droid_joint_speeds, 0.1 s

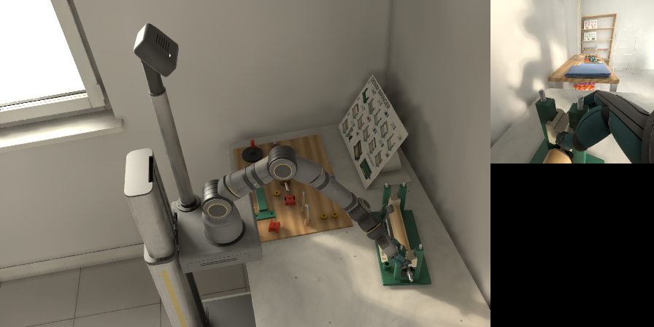R joints 5 52 -8 86 88 -32 8, 635 -220 871, 72 -12 -69, -18 -98 -1, 32, tips 13 16 104, 17 61 106, 3 61 105. Torso joints 541. Base. Camera 142 -1190 2283, 2 74 -67, 99 -13 -12

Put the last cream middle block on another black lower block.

[-0.02, 0.12, -0.03, -0.04, -0.16, 0.01, 0.22, 0.79, 0.000, 0.000, 0.000, 0.000, 0.000, 0.000, 0.000, 0.000, 0.000, 0.000, 0.000, 0.000, 0.00]
